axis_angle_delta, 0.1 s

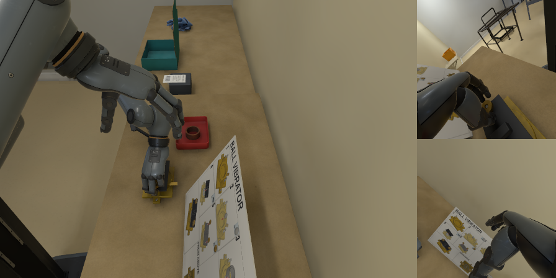R 483 -147 474, 0 0 -100, 100 0 0, 96, tips 17 -13 122, 29 106 123, 6 107 125, -18 107 121. L 447 51 62, 0 1 -100, 24 97 1, 33, tips 17 -20 123, 26 -70 124, 6 -69 124, -13 -41 60. Base. Camera 551 -531 778, 9 73 -68, 99 -13 -1

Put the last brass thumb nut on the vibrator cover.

right position: 0.0 -0.1 0.0; rotation: -0.17 -0.82 -0.54 0.1; thumb: 0.0 0.0 0.0
left position: -0.1 -0.1 0.1; rotation: -0.02 0.00 1.00 26.5; gripper: 3.4; thumb: 0.0 -0.1 0.0; index: 0.0 -0.2 0.0; middle: 0.0 -0.2 0.0; ring: 0.0 0.1 0.6
base: 0.0 0.0 0.0
